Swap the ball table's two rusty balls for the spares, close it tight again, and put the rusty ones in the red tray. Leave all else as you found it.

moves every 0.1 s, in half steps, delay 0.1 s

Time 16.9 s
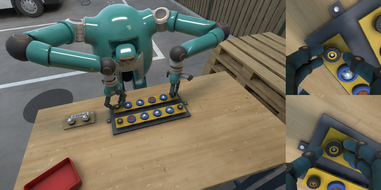C544 R461645385500600500578500563032t500475646i512524646m488524646e391560380 L535645403500600500452500412031t500524645i512477646m488476646e595585448

R500500502500618500500 L500500502500620500500
R500502502500620500500e502496498 L499502504502620500500
R502500502500620500500 L500500502500620500500
R502500502500620500500 L502500502500620500500e502488502
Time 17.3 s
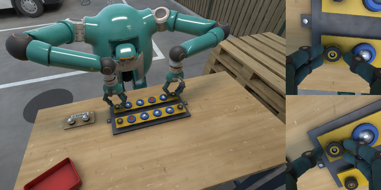C544 R461645386500600500598500479032t500475646i512524646m488524646e391559380 L535645403500600500401500483031t500524645i512477646m488476646e595584448

R502498502500618500500 L502498502500620500500
R502500500498618500500e504492501 L500498502500620500500
R502504500500620500500 L500502502502620500500
R502504500500620500500 L502504500502620500500
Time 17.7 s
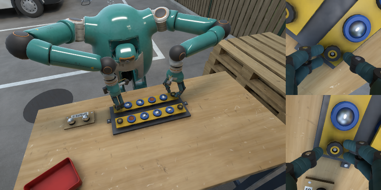C544 R461645386500600500545500411032t500475646i512524646m488524646e392558380 L535645404500600500425501567031t500524645i512477646m488476646e596582448

R502506500498618500500t500505500i500496500m500496500e504496501 L504508501500618500500t500496500i500503500m500503500
R502508500498608500500t500506500i500495500m500495500 L502508500500610500500i500504500m500504500
R502506500500592500500t500506500 L502506500500594500500t500496500
R500506500500556500500t500503498i500498499m500498499 L502506500500556500500t500497500i500504500m500504500
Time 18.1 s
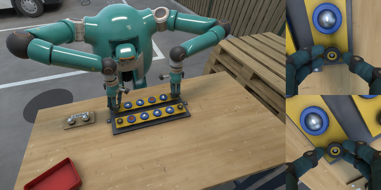C544 R462646386500600500462500407027t500478646i512521647m488522647e393557380 L535646404500600500502500600027t500522645i512478646m488478646e596582449

Rt500511495i500492497m500491497 Lt500495498i500504499m500503499
Rt500517492i500487495m500486495 Lt500481492i500515495m500513496
Rt500521490i500484494m500482493 Lt500470484i500524490m500522491
R500498502500492500500t500526487i500479492m500478491 L500500500500492500500t500470484i500525489m500523490
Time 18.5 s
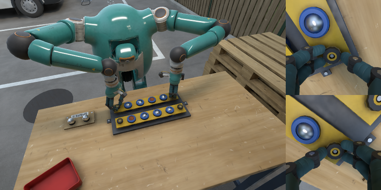C544 R462647386500600500441500420021t500482644i512519646m488520646e393558380 L536647404500600500527500596022t500519645i512480646m488481646e596582449

R500498502500450500500 L498500500500450500500t500472485m500522491
R498498502502406500500t500526487i500478491m500477491e498498500 L496498499500406500500t500473486i500524490m500520492e499500496
R498498502502386500500m500478491 L496498499500386500500t500474487i500523491
R498498500500382500500t500525487 L496498499500382500500
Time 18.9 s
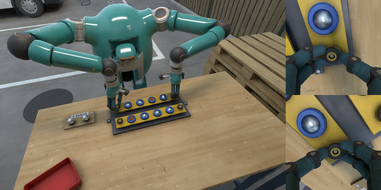C544 R461647386500600500473500404019t500483644i512519646m488520646e393558380 L535647404500600500491500600019t500518644i512480646m488482645e596582449

R498498500500380500500e498500502 L498498498500382500500m500519492
R498498498502380500500t500524488i500480492m500479492 L498498498500382500500
R500498498502382500500 L498498498500382500500
R500498498502382500500e498500500 L499500496500380500500t500475488i500522491m500518493
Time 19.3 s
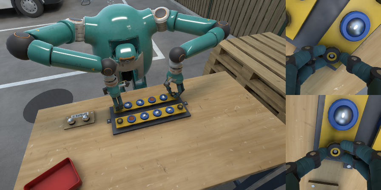C544 R461647386500600500557500418019t500483644i512519646m488519646e392559380 L535647404500600500418500557019t500518644i512480646m488482645e595584448

R500498498500380500500 L501498496500380500500
R500498498500380500500 L501498496498382500500e500500500
R502498498502380500500 L503498496498382500500
R502498498502380500500e500498500 L503498496500380500500
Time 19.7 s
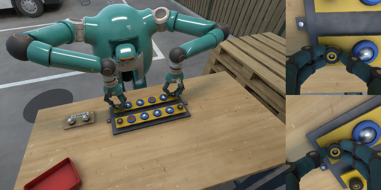C544 R460647386500600500600500492019t500483644i512519646m488519646e391559380 L535647403500600500404500472020t500518644i512480646m488482645e595585448

R504498499500380500500t500523489i500481493m500481493 L505500497500380500500
R504498499500380500500 L504498499500380500500t500476488
R504498501500380500500e504500499 L504498499500382500500
R504498501500380502500 L506500499500382500500
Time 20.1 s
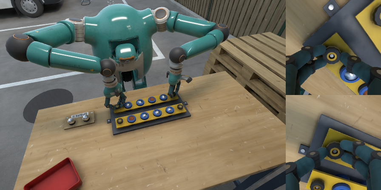C544 R461647385500600500569500573019t500482644i512518646m488519646e391560380 L535647403500600500461500408020t500518644i512480646m488482645e595587448

R504498501500380502500t500522489i500482493m500482493 L506498501500382500500e502500502
R504498501502382500500t500522490i500483494 L506498501500382498500
R504498503502382500500m500483493e502500500 L504498503500380498500
R504498503500380500500t500521490 L504498503500380500500
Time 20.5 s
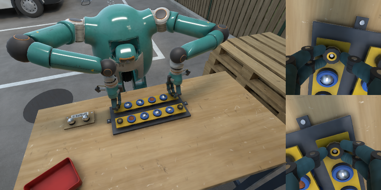C544 R461647385500600500487500599019t500482644i512519646m488519646e391561380 L535647402500600500546500411020t500518644i512480646m488482645e595588448

R503498505500380500500 L503498505498382500500
R503498505500380500500t500516493i500487495m500487495e502500500 L503498505500382500500t500481492i500517494m500514495
R503498505500380500500t500506498i500496499m500496499 L501498504500380500500t500493498i500506499m500505499
R501498504500388500500t500499500i500501500m500501500 L501498504500388500500t500501500i500499500m500499500
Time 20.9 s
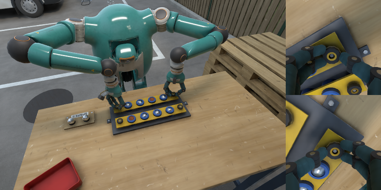C544 R462647385500600500415500552020t500482644i512519646m488519646e392561380 L536647403500600500598500480020t500518644i512480646m488482645e595590450

R501500504500430500500t500498500i500502500m500502500 L499500504500430500500t500502500i500498500m500498500
R500500502500474500500t500497500i500502500m500503500 L500500502t500502499i500498499m500498499
hold
Li500499500
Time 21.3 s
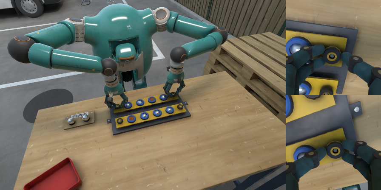C544 R462647386500600500400500501025t500480645i512522646m488522646e392562380 L536646403500600500595500532025t500521645i512478646m488479646e595591450

R500500500500510500500m500499500 L500500500500508500500
R498496498500550500500m500499500e502490500 L500496500500550500500
R498492498500594500500 L500492500500594500500i500501500
R498492498500616500500t500499500 L500492498500614500500i500501500e501480496
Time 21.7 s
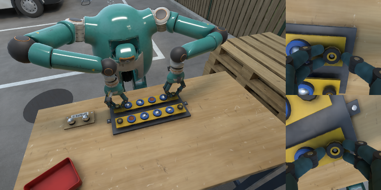C544 R462646385500600500401500516027t500478645i512522646m488522646e392561380 L536646403500600500598500517027t500521644i512477646m488478645e595591450

R498492498500620500500t500498500i500501500m500501500 L500492498500618500500m500500501
R496496497500620500500t500497500e500492502 L498496498500620500500
R498500500500620500500m500502500 L498498498500620500500t500502501i500499500m500499501
R498500500500620500500i500501500 L498498498500618500500t500503501m500499500
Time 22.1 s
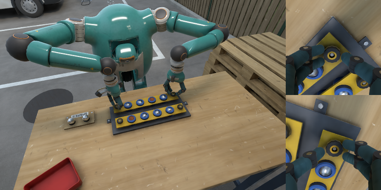C544 R461645385500600500450500586029t500477645i512523646m488523646e391559380 L536645403500600500577500436026t500521644i512478646m488478646e596587449

R498498500498620500500e500492502 L498500500500618500500
R498500500498620500500 L498500500500620500500t500502501m500499501
R498498502500620500500 L498500500500620500500
R498500502500620500500t500500501e500494502 L498500500500620500500m500499500
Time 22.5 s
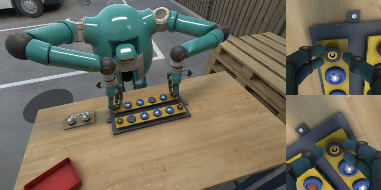C544 R461645385500600500536500593031t500475645i512524646m488524646e391558380 L535645403500600500498500400030t500524645i512477646m488477646e595587448

R498500502500620500500 L498500502500620500500
R500500502500620500500 L500500502500620500500
R500502502500620500500e502494500 L499502504500618500500
R500500502498620500500 L500498502500618500500
